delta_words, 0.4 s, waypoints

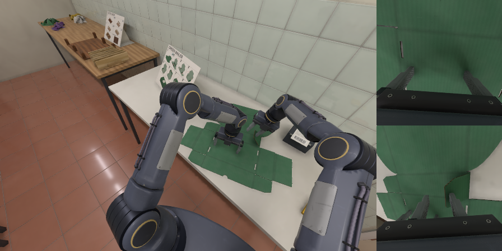R 342 610 507, -30 94 13, 86 33 -40, 44. L 200 668 448, 0 100 0, 90 0 -43, 110. Base. Camera 683, 0 74 67, 100 0 0

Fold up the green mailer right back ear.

R left 22 down 45 away 10 tipnear 2 tipright 4 L left 2 down 9 near 2 tipaway 0 B500500500
